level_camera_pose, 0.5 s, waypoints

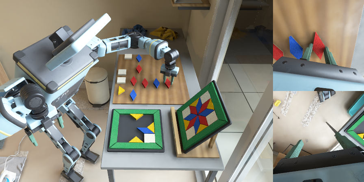R -358 737 561, 0 100 0, 67 0 74, 110. L 216 956 1162, 0 100 0, 92 0 -40, 39. Base. Camera 988, 0 67 74, 100 0 0
R410684390500600500567500574110 L554739541500600500592500460039 B500500500

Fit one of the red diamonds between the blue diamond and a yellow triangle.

L553733538500600500592500461033
